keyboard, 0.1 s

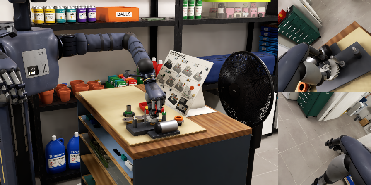R -373 284 910, 0 100 0, 82 0 -58, 96, tips 15 -12 123, 21 106 124, 4 106 125, -13 107 122, -28 104 102. L 60 508 1351, 1 100 0, -42 1 91, 10, tips 16 -35 124, 23 -61 125, 6 -61 125, -10 -43 56, -22 -41 51. Base. Camera 590, 0 29 96, 100 0 0

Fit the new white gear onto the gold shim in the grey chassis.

L> f2 x10
